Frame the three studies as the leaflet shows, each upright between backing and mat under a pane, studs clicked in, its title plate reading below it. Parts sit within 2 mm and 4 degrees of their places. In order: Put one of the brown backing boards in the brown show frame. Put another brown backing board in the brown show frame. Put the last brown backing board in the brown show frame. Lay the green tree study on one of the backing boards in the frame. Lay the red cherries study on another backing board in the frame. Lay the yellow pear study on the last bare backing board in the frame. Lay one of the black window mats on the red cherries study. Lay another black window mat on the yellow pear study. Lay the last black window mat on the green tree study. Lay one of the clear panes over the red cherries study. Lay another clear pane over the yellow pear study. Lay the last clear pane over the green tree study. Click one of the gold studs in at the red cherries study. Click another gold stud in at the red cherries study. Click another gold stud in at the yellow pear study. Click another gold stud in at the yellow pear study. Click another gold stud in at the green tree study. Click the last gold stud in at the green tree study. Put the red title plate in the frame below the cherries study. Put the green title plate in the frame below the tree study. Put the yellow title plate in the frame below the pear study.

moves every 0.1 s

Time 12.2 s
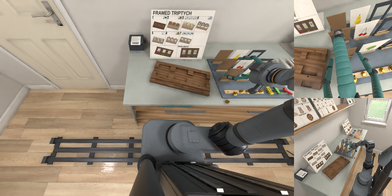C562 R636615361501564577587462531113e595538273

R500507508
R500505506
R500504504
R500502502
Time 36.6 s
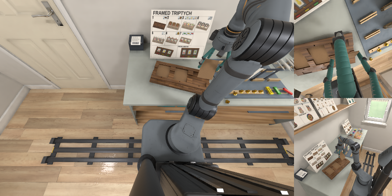C562 R595614370507600506597492523105e569538310

R485525487490503500500
R492520493493502500500
R497512497
R500505499
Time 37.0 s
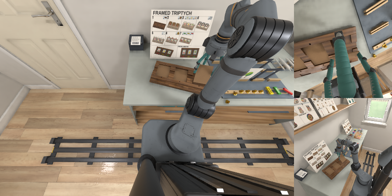C562 R592621367507600498598493521105e567538313

hold
hold
hold
R500504500499500500500
R499508499
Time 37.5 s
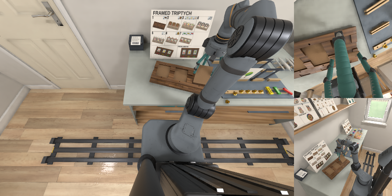C562 R592622367507600497598494521105e567538314

R499508500
R500505500
R499503500500500501500
R498503501500500502500
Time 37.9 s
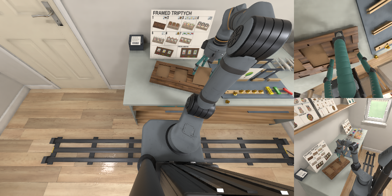C562 R592625367506600497598495521105e567538314

R499506501501500504500
R501511500502501506500
R501514502502501505500
R501514505
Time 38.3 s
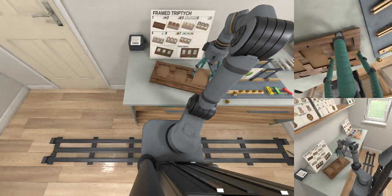C562 R592629368500600499598500521105e570539315

R500514505
R500514504
R500512502
R499510501
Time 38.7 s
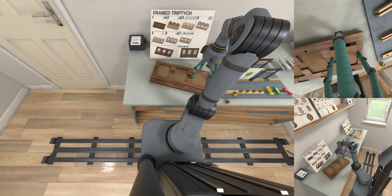C562 R593635369500600499598500521105e571540318

R499507501
R499505500
R499503500
hold
hold
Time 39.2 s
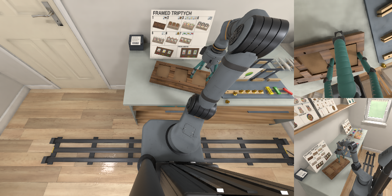C562 R593636369500600499598500521105e572540319

R499502500500500500514
R499502500500500500508
hold
hold
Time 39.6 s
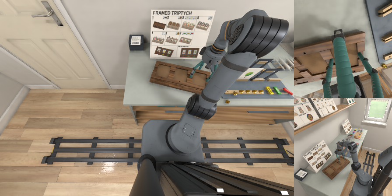C562 R592637369500600499598500521113e572540319

hold
hold
R500496500
R500492500
R500490500
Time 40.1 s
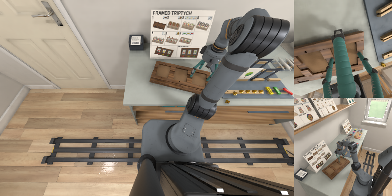C562 R592634369500600499598500521113e571540319

R502488500
R510483498503499500500
R520478495507498500500
R532477492511497500500
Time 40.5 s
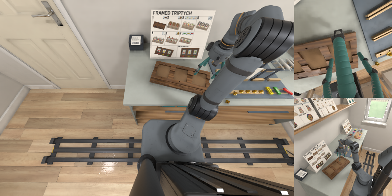C562 R598626368500600506597498523113e572539313

R540479490513496500500
R544481490514495499500
R545482490516494498500
R544484490517494498500
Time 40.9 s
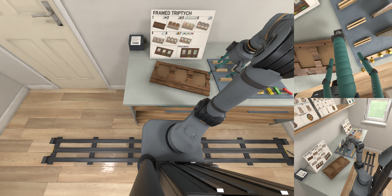C562 R617618364500596528595491530113e578537300

R543486489517495498500
R543488490516495498500
R542488491516495497500
R543489491517495496500
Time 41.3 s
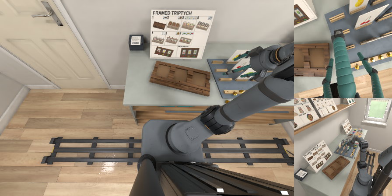C562 R635613359500587550592480534113e587537289

R545490490517496496500
R546491491516496497500
R545493493515496497500
R539496496513497496500
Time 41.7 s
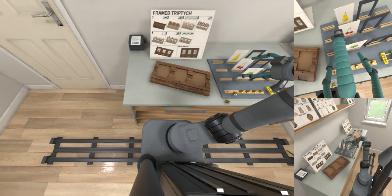C562 R655610355500573568589468534113e600540283

R533499499510498497500
R524502503507499498500
R516505504505500498500
R507503504
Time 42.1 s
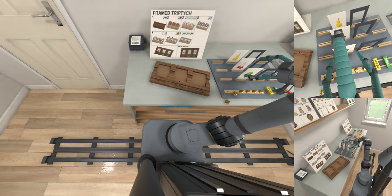C562 R664611356501566575587463532113e610544281

R502502502
R500501502500500500500
hold
hold
hold
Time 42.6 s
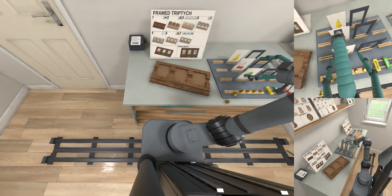C562 R664611357501566575587462532113e611544282

R500505507
R501511514
R501513516499500501500
R500511512
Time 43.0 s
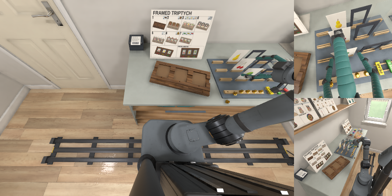C562 R664615361500567574587463533113e612545285

R500508508
R500506506
R500503504
R500501502
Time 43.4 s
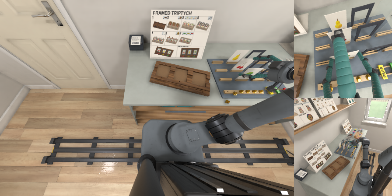C562 R664618364500567574587463532113e613546287

hold
hold
R500500500500500500489
hold
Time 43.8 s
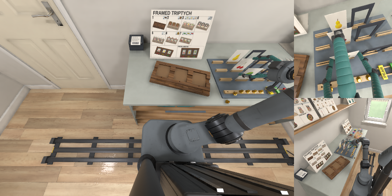C562 R664618364501567574587463532110e614546287

hold
hold
hold
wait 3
R500495500
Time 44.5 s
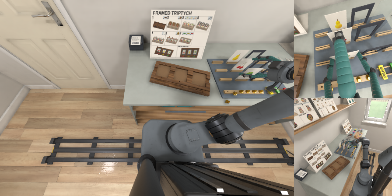C562 R664618364501567574587463532105e614546287

R500489500
R499483500
R498480500
R489481501497501500500
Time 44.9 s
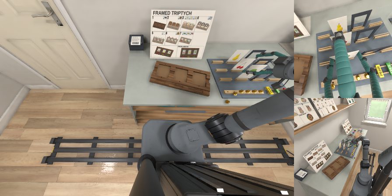C562 R664611364501567574587463532105e611545287

R478484501494502501500
R464490502489503502500
R456495503486503503500
R452500503484504503500
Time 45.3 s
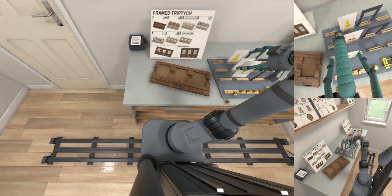C562 R648606365502578562590471533105e598540288

R452503502483505503500
R453505502483505502500
R454506502482505502500
R456508501482505502500
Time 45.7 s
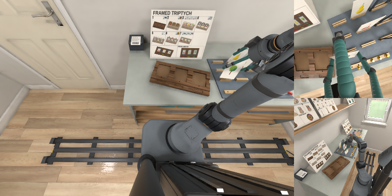C562 R631608366504590544593480532105e584537294

R457509501483506502500
R456511501483506501500
R455512501483506501500
R454513501483506501500
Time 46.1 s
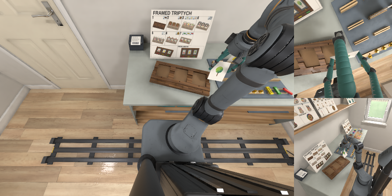C562 R610612367506598518596489526105e575537302

R456514500485505500500
R461515500488504500500
R469515500490503500500
R479514500493502501500
